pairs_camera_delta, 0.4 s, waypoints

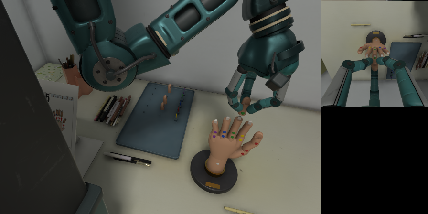R 181 -6 425, -4 73 68, -71 -50 50, 10, tips 0 -13 151, 12 7 151, -12 7 152. Base. Camera 553, 3 -74 -67

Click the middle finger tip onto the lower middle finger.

position x=+0 y=+7 z=+7 rotation rx=+0.0 ry=+0.0 rz=-0.1 grip=-1 thumb thumb_x=+0 thumb_y=+19 thumb_z=-11 index index_x=-27 index_y=-15 index_z=-20 middle middle_x=+28 middle_y=-13 middle_z=-21 | base forward=+0 left=+0 turn_left=+0.0
